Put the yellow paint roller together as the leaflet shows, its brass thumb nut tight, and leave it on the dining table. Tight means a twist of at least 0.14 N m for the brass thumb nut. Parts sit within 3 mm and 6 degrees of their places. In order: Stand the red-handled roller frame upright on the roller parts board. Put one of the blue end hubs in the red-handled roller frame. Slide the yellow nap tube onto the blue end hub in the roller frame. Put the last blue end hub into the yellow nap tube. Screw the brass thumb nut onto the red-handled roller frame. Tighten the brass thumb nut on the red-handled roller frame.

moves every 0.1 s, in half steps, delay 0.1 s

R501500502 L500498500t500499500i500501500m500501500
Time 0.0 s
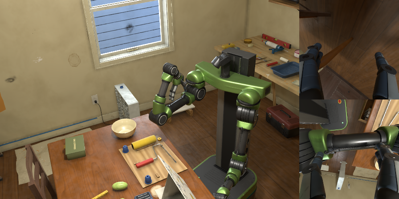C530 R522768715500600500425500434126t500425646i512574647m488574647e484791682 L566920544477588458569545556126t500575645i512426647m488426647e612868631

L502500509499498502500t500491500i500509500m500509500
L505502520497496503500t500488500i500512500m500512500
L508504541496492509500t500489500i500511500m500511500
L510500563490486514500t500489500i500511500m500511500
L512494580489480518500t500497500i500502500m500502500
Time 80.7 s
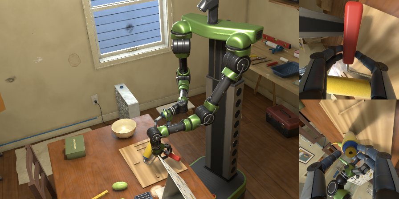C530 R484809667447564443572568510037t500472645i512526646m488526646e541769785 L495826625548574547451567444024t500520644i512480646m488480646e557765639

R504502501525466529500t500512497i500490498m500490498
R504500501t500497501i500502501m500502501
hold
R502498501t500494502
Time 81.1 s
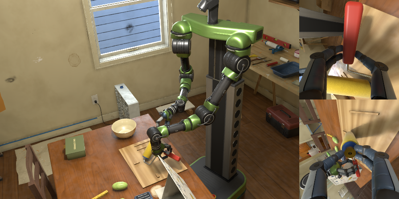C530 R484809667448563443555576534025t500479644i512521646m488521646e546768786 L495826625548574547451567444024t500520644i512480646m488479646e557765639

R502498501500500500500t500497501
hold
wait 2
Rt500503500i500497500m500497500
R502498501500498500500t500511500i500490500m500490500
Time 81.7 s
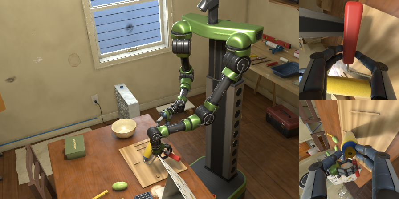C530 R484809667448563443555576534032t500475645i512524646m488524647e546768786 L495826625548574547451567444024t500520644i512480646m488479646e557765639

Rt500508498i500494499m500494499
R502498501497502497500t500502500i500498500m500498500
R502498501483518485500t500505499i500496499m500496499
R502498501469536469500t500517494i500487496m500486496
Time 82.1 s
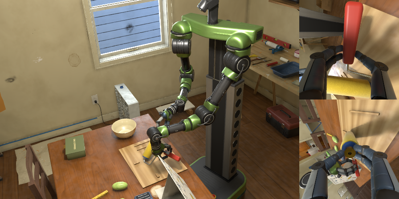C530 R484809667448563442558576531022t500480645i512519646m488519647e545768786 L495826625548574547451567445024t500520644i512480646m488480646e557765639

R502498501453558449500t500528486i500478491m500477491
R502500501441572433500t500530484i500476490m500475489
R504500501433582425500i500476489m500475488
R503502503429588422500t500528485
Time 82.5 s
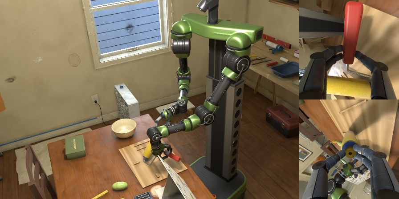C530 R484809667448563441583553484017t500484644i512517646m488518646e538771782 L495826625548574547451567445024t500520644i512480646m488479646e557765639

R504502501430590420500
R504500501430590420500m500475489
R504500501430588420500
R504500501428588419500
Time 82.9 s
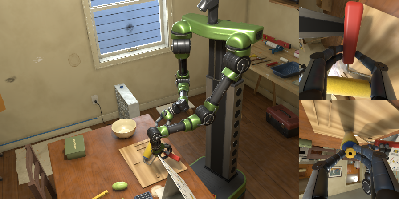C530 R484810668448563442573497431017t500484644i512517646m488518646e537774774 L495826624548574547451567445024t500520644i512480646m488480646e557765639

R504500501428588419500
R504498499428588419500
R504498499430588420500
R502498499430588420500
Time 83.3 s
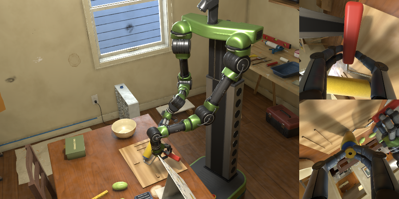C530 R484810668448562442518442421017t500484644i512517646m488518646e541776768 L495826625548574547451567445024t500520644i512480646m488480646e557765639

R504498501428586419500
R504498501428586419500 Lt500475490i500526488
R504498501428586419500
R502498499428588419500
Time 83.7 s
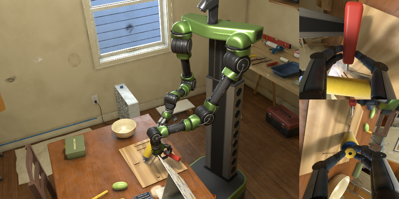C530 R484810668448563443453422458017t500484644i512517646m488518646e548776766 L495826625548574548451567445024t500520644i512480646m488480646e557765639

R502498499426588419500
R502498501426588419500
R502498501426588419500
R502498501425588421500
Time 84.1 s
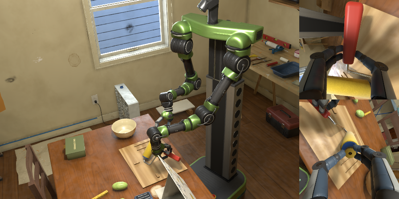C530 R485810667448564443415456529017t500484644i512517646m488518646e557774766 L495826625548574548451567445024t500520644i512480646m488480646e557765639

R502498501425588421500
R501498502425588421500
R499498502425588421500
R499498504427586423500
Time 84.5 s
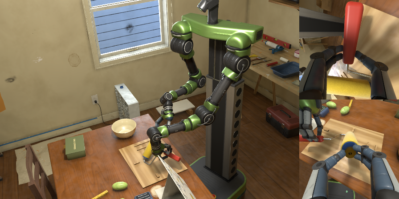C530 R484809666448563442436516575017t500484644i512517646m488518646e565770769 L495826625548574547451567445024t500520644i512480646m488480646e557765639

R501500504435576432500
R500502506449564443500t500521490i500481493m500481492
R500502506466542462500t500508497i500493498m500493498
R501502504482524481500t500499500i500501500m500501500
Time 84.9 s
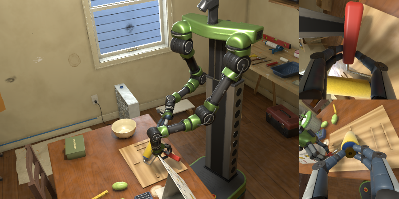C530 R484809667449564442471551581018t500483645i512517646m488518646e566767776 L495826625548574548451567445024t500520644i512480646m488480646e557765639

R501500502t500498500i500502500m500502500
Rt500498500i500504500m500503500
Rt500497500i500504500m500504500
Rt500492500i500508500m500508500
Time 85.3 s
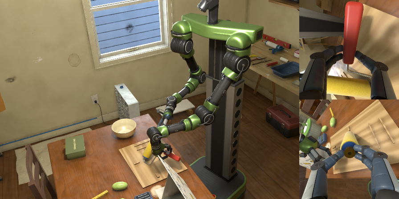C530 R484810667448563442476554581025t500479645i512521646m488521647e565767777 L495826625548574547451567444024t500520644i512480646m488480646e557765639

Rt500490500
Rt500494500
Rm500502500
R502498499506492508500
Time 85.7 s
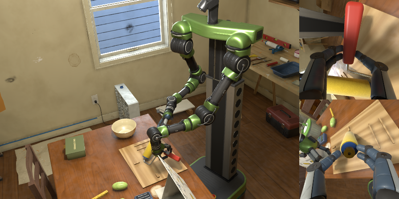C530 R484810667448563442476554581039t500471645i512527646m488527647e565767777 L495826625548574547451567445024t500520644i512480646m488480646e557765639

R504496499519476521500
R504496499537456541500
R504498501555438558500
R502500501567424569500
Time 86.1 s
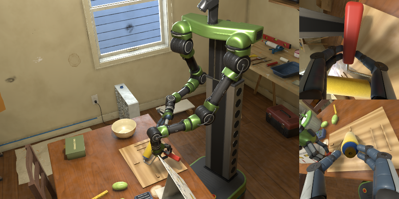C530 R485809667447563442451533581039t500471645i512527646m488527647e566768773 L495826625548574547451567444024t500520644i512480646m488480646e557765639

R501502502572416574500
R501502504576412575500
R501502504575412577500
R501502504575412577500
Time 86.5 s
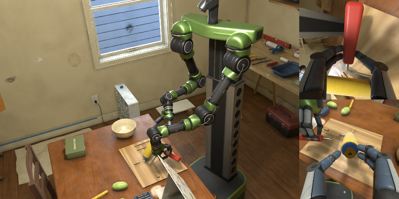C530 R485810667448563443416474548039t500471645i512527646m488527647e561772768 L495826624548574547451567445024t500520644i512480646m488480646e557765639

R501500504575412577500
R501500502575412577500
R499498502575412577500
R499498502575414577500
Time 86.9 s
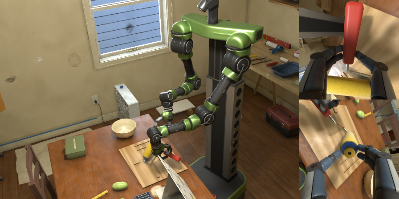C530 R484810667448563443436427477039t500471645i512527646m488527647e551775766 L495826625548574547451567445024t500520644i512480646m488480646e557765639

R499498502575414577500
R502498501573414579500
R502498501573412579500
R502498501573412579500
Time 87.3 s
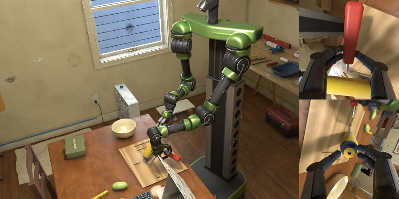C530 R484810667448564443496431428039t500471645i512527646m488527647e544776766 L495826625548574547451567445024t500520644i512480646m488480646e557765639

R499496502575412579500
R499496502575412579500
R499496502574412581500
R502498501572412581500
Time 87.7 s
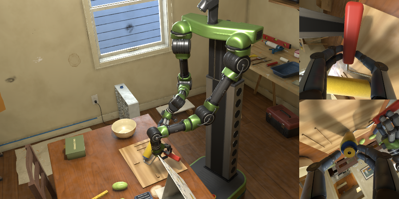C530 R484810668449564443552470420039t500471645i512527646m488527647e539776769 L495826625548574547451567445024t500520644i512480646m488480646e557765639

R502498501572412581500
R502498501572412581500
R502498501572412581500
R502498501572412581500
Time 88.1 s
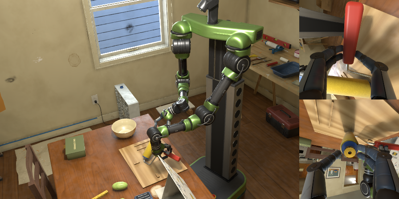C530 R484809667448564444585531457039t500471645i512527646m488527647e537773777 L495826625548574547451567445024t500520644i512480646m488480646e557765639

R504498499572412581500
R504498499567416575500
R504500501560426565500t500507499i500495499m500494499
R503500503543444548500t500502500i500498500m500498500
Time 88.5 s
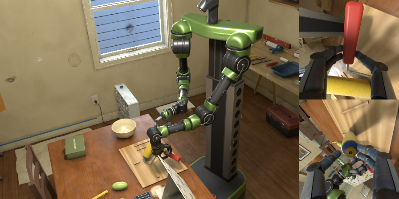C530 R484809667447564444564573523034t500474645i512525646m488525646e541769784 L495826625548574547451567444024t500520644i512480646m488480646e557765639

R503500503526468527500t500506499i500495499m500495499
R504500501t500516495i500487497m500487497
Rt500502500i500498500m500498500
Rt500496502i500503501m500502501
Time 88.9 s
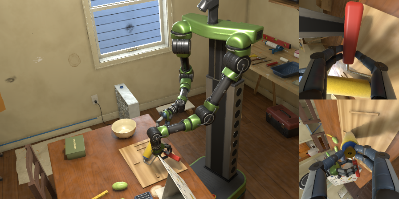C530 R484809667447564444555576534022t500481643i512520645m488520645e545768786 L495826625548574547451567444024t500520644i512480646m488480646e557765639

Rt500492503i500506502m500505502
Rt500499502i500500501m500499501
R502500501498498501500t500504500i500491500m500496500
R502500501498496501500t500506500i500490500m500494500
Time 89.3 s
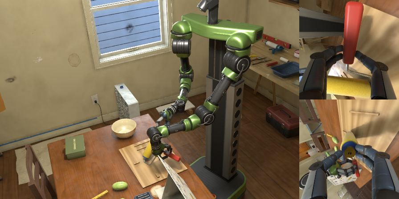C530 R484809667447564444555576534027t500477646i512521647m488521647e545768786 L495826625548574547451567444024t500520644i512480646m488480646e557765639

Rt500506500i500495500m500495500
R502498501497500497500t500501500i500501500m500495500
R502498501485516486500t500505498i500496499m500497499
R502498501473534470500t500517493i500486495m500488495
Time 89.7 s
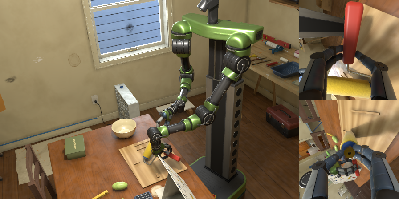C530 R484809667448563442559575529020t500480646i512517647m488518647e546768786 L495826625548574547451567444024t500520644i512480646m488480646e557765639

R502500501455556451500t500523489i500480492m500483492
R502500501442572436500i500482493m500483493
R501500502432582427500m500483493
R503500503429588422500t500523489i500479491m500481492
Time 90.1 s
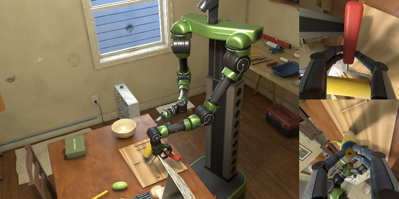C530 R484809667448562442582555485017t500482645i512516646m488517646e538771782 L495826625548574547451567445024t500520644i512480646m488480646e557765639

R503500503430590420500t500526487i500477490m500478491
R504500501430590420500t500521490i500480492m500482493 Lt500475490m500527487
R504500501430588420500t500520491i500481492m500483493
R504500501430588420500
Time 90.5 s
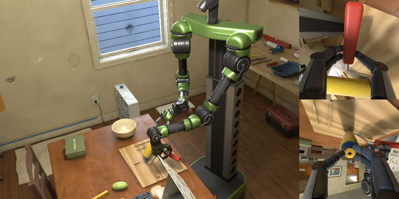C530 R484810667448562442569490428017t500482644i512516646m488517646e537775773 L495826625548574547451567445024t500520644i512480646m488480646e557765639

R504500501430588420500t500523489i500479491m500480492
R504500501430588420500t500520491i500481492m500483493
R504500501430588420500
R504498501430588420500t500523489i500479491m500480492
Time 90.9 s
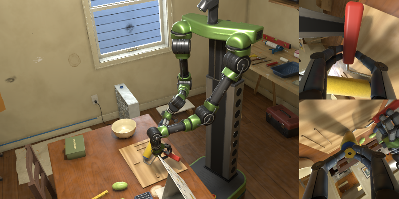C530 R484810667448563443511438422017t500482644i512516646m488517646e541776768 L495826625548574547451567445024t500521644i512480646m488480646e557765639

R504498501430588420500t500526488i500477490m500478491
R502498501429588422500t500528485i500475488m500476489
R502498501427588421500
R502498501427588421500
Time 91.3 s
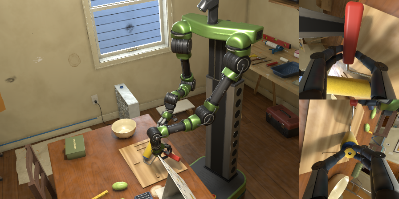C530 R484810667447564444447424463017t500483644i512516646m488517646e547776765 L495826625548574547451567445024t500520644i512480646m488480646e557765639

R504498501428588419500
R502498501426588419500
R502498501425588421500
R502496501425588421500
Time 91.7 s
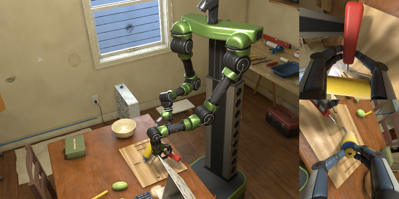C530 R484810667448564443415455527017t500483644i512516646m488517646e556774766 L495826625548574547451567445024t500521644i512480646m488480646e557765639

R502496501425588421500
R502498501425588421500
R501498502425590421500
R501500504427588421500
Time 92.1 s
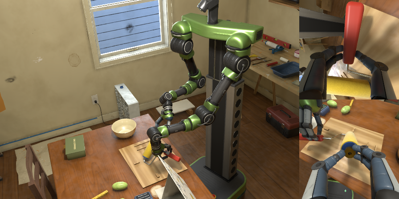C530 R484809666449564443429506570017t500483644i512516646m488517646e564771769 L495826624548574547451567445024t500521645i512480646m488480646e557765639

R501500504436580430500
R501502504445566442500t500523489i500479491m500480492
R501502504464546462500t500509497i500492498m500492498
R501502504480526480500t500499500i500501500m500501500
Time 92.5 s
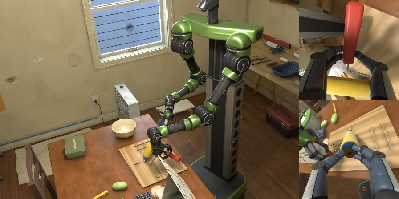C530 R484809667449564442471550581018t500482645i512516646m488517646e566768775 L495826624548574547451567445024t500521645i512480646m488480646e557765639

Rt500498500i500502500m500502500
Rt500497500i500503500m500503500
Rt500497500i500504500m500504500
Rt500492500i500510500m500509500
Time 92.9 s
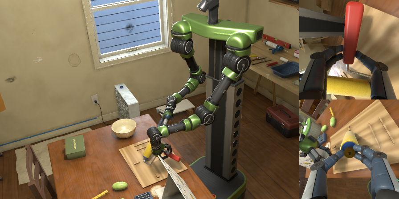C530 R484809667449564443476554581024t500478645i512519647m488520647e565767777 L495826625548574547451567445024t500521645i512480646m488480646e557765639

Rm500507500
R501500502i500506500
hold
hold
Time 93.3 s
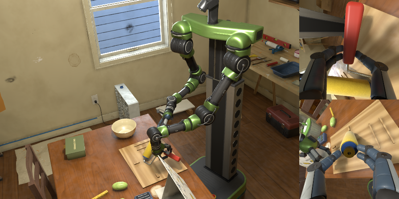C530 R484810667448564443476554581039t500472645i512527647m488527647e565767777 L495826625548574547451567445024t500521645i512480646m488480646e557765639

R502496499515484514500
R503496497533466531500t500500501
R501496498551442552500
R502500501564426564500
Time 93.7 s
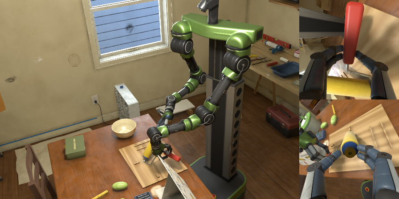C530 R484809666448564443456537582039t500471646i512527647m488527647e565768774 L495826625548574547451567445024t500521645i512480646m488480646e557765639

R501502502570416572500
R501502504574412575500
R501502504574412575500
R501502504576412575500
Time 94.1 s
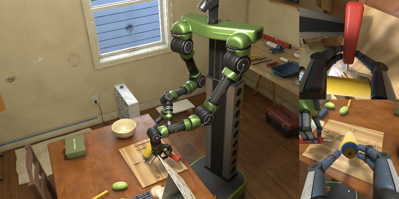C530 R484809667448564444418480553039t500471646i512527647m488527647e561772768 L495826624548574547451567445024t500521645i512480646m488480646e557765639

R501500502575412577500
R501500502575410577500
R501498502573410577500
R501498502574410575500
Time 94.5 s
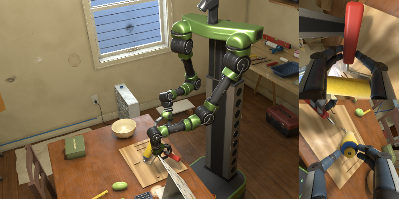C530 R484810667448564444427433491039t500471646i512527647m488527647e552775765 L495826625548574547451567445024t500521645i512480646m488480646e557765639

R499498502573412577500
R500498500573412577500
R500498500575412577500
R502498501575412577500
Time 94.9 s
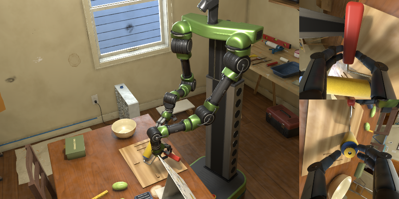C530 R484810667449565444480427435039t500471646i512527647m488527647e544777765 L495826625548574547451567445024t500521645i512480646m488480646e557765639

R502496501573412579500
R501498502573412579500
R499496502573410579500
R499498502573410579500
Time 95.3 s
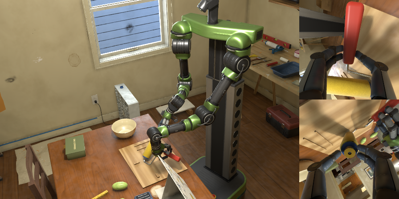C530 R484810667449565444546465418039t500471646i512527647m488527647e539776768 L495826625548574547451567445024t500521645i512480646m488480646e557765639

R500498500573410579500
R502498501573412579500
R502496501573410579500
R502496501571410578500
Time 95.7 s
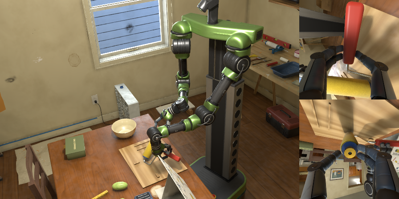C530 R484809667449565444584525451039t500471646i512527647m488527647e537774775 L495826625548574547451567445024t500521645i512480646m488480646e557765639

R502498501571410578500
R504500501569412578500t500504500i500497500m500497500
R504500501563422570500t500508498i500495499m500495499
R506500502551434557500t500503500i500497500m500497500
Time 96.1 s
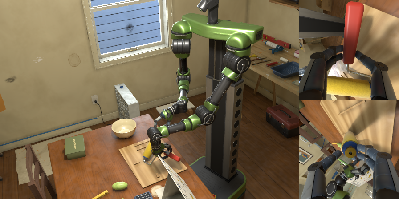C530 R483809667448565445572568512034t500475646i512525646m488525646e541770783 L495826625548574547451567445024t500521645i512480646m488480646e557765639

R504500501532458535500t500509498i500494499m500494499
R504500501516478517500t500498500i500500501m500500501
Rt500498500m500501500
hold
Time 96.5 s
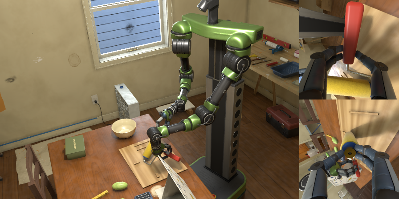C530 R484809667448565445556575535030t500476645i512523647m488523647e545768785 L495826625548574547451567445024t500521645i512480646m488480646e557765639

Ri500501500
hold
R502498501499500502500t500508500i500494499m500492500
R502498501499498502500t500510501m500490501
R502498501498498501500t500506500i500495500m500491500
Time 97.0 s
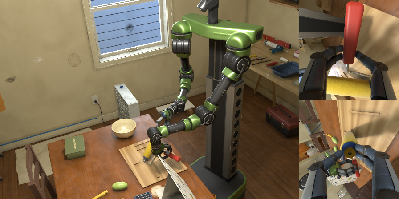C530 R484809667448565444556575535022t500481645i512520646m488519647e545768786 L495826625548574547451567445024t500521645i512480646m488480646e557765639

Rt500499500i500496500m500499500
R502500501490510491500t500507497i500496499m500494498
R502500501477528478500t500520492i500488496m500486495
R500498500461550459500t500530485i500481492m500477490
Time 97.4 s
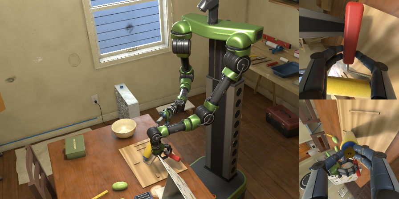C530 R484809667448564443563573524018t500483645i512518646m488518647e544768785 L495826625548574547451567445024t500521645i512480646m488480646e557765639

R500498500445570440500t500531483i500478490m500474488
R502500501434582429500t500527486i500479491m500475489
R503502503429590422500t500527486i500478491m500474489
R505502503428594419500t500528485i500477490m500473488
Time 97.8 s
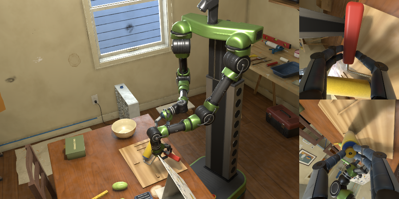C530 R483809667448564443585540467017t500484644i512518646m488518647e537772780 L495826625548574547451567445024t500521645i512480646m488480646e557765639

R506500502426594419500
R504500501426594419500
R504500501426594419500 L502498501501498498500
R504498501426594419500
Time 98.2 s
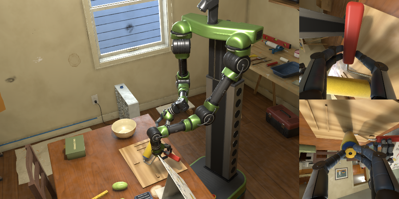C530 R484810667448564443559479422017t500484644i512518646m488518647e538775771 L495826624548574548451567444024t500521645i512480646m488480646e557765639

R504498499428594419500
R502498499428592419500t500526487i500479491m500475489
R502498501428592419500t500521491i500484494m500480492
R502498501426592419500t500520491
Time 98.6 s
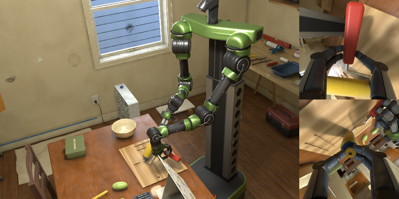C530 R484810667447564444494432427017t500484645i512518646m488518647e541777765 L495826625548574548451567444024t500521645i512480646m488480646e557765639

R504498501426592419500t500523489i500481492m500478491
R504500499426592419500t500526487i500479491m500476489
R502498499424592418500t500529485i500477490m500473488
R502498501429586424500
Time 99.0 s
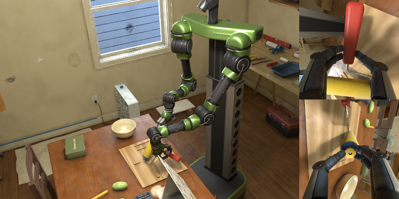C530 R484810667448565445439426471017t500484645i512518646m488518647e548776764 L495826625548574548451567444024t500521645i512480646m488480646e557765639

R502498501438574435500
R502498501450560446500m500474488
R502498501460548457500
R501498502466542464500
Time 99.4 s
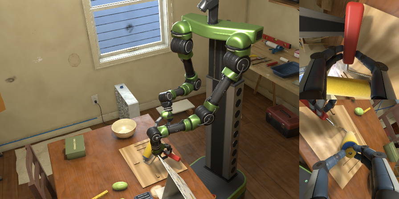C530 R484810667449565444415453523017t500484645i512517646m488518647e555775765 L495826625548574548451567444024t500521645i512480646m488480646e557765639

R501498502469538469500
R501498502470536472500
R501498502470536472500
R501498502471536470500
